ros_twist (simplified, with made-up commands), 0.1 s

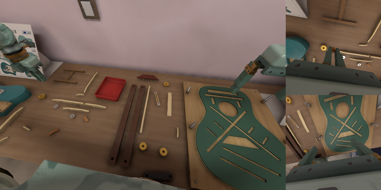R 395 -266 1119, 0 0 -100, 0 -100 0, 110. L 458 579 970, 0 0 -100, -5 -100 0, 11. Base. Head 10 52. Camera 146 12 1357, 61 11 -79, 17 -98 0

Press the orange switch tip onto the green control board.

right_twist: {linear: {x: 0.000, y: 0.000, z: 0.000}, angular: {x: 0.00, y: 0.00, z: 0.00}}
right_gripper: {position: 0.110}
left_twist: {linear: {x: 0.000, y: 0.000, z: 0.000}, angular: {x: 0.00, y: 0.00, z: 0.00}}
left_gripper: {position: 0.000}
cmd_vel: {linear: {x: -0.087, y: 0.117}, angular: {z: 0.00}}
head: {pan: 0.00, tilt: 0.00}
